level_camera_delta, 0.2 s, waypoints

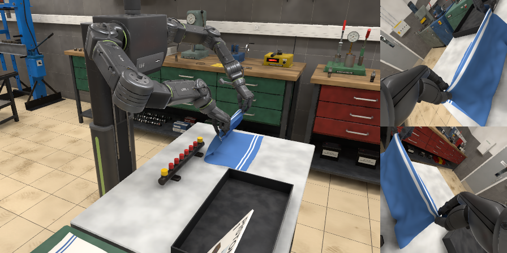R 121 468 1017, 1 100 -1, 100 -1 3, 0, tips 18 32 104, 22 46 107, 7 39 106, -8 36 47, -18 35 43. L 252 469 1284, 1 100 -2, -59 2 81, 0, tips 15 -30 105, 21 -42 106, 3 -39 106, -8 -36 47, -18 -35 43. Base. Camera 603, 0 40 92, 100 -1 0

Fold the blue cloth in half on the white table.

R550550490501501488500t497513495i496490497m498494496r500499501l500500500 L530550500491493493500t499485495i498508498m501507496r500500500l500500500 B500500500
